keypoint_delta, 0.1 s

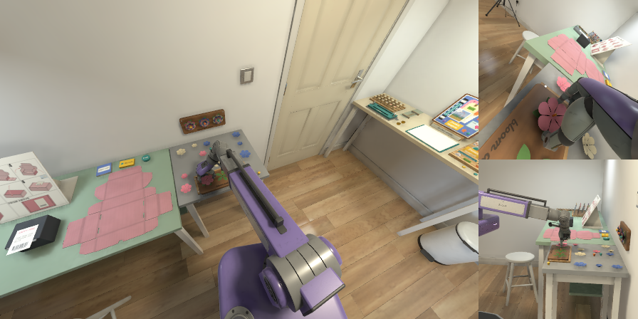R -190 778 494, 0 100 0, -93 0 -37, 38, tips 15 5 122, 15 79 123, 6 35 85, -9 31 76, -18 32 68. Base. Camera 816, 0 77 64, 100 0 0

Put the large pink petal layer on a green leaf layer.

R500500500504500502496500499t500499500i500502500m500500500r500500500l501500500 B500500500
